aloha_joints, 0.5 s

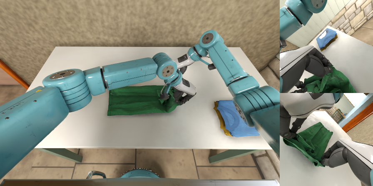R joints 60 18 -31 55 71 -89 -74, 570 -171 883, 0 0 -100, 1 100 0, 0, tips 14 38 125, 21 49 125, 4 49 126. L joints 73 -6 -83 68 76 -54 -20, 433 -180 888, 0 0 -100, -3 100 0, 0, tips 15 -35 124, 22 -49 125, 5 -47 125. Torso joints 317. Base. Head 0 54. Camera 137 0 1362, 58 0 -81, 0 -100 0
[1.274, -0.097, -1.454, 1.190, 1.333, -0.938, -0.345, 0.00, 0.015, -0.035, 0.124, 0.022, -0.049, 0.125, 0.005, -0.047, 0.125, 1.039, 0.322, -0.541, 0.965, 1.243, -1.555, -1.294, 0.00, 0.014, 0.038, 0.125, 0.021, 0.049, 0.125, 0.004, 0.049, 0.126, 0.317, 0.000, 0.000, 0.000, 0.001, 0.950]

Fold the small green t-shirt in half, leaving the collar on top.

[1.323, -0.046, -1.489, 1.264, 1.374, -0.923, -0.306, 0.00, 0.019, -0.069, 0.108, 0.018, -0.027, 0.113, 0.005, -0.035, 0.118, 1.037, 0.320, -0.541, 1.029, 1.239, -1.564, -1.240, 0.00, 0.020, 0.076, 0.106, 0.018, 0.025, 0.113, 0.005, 0.035, 0.118, 0.317, 0.000, 0.000, 0.000, 0.001, 0.950]
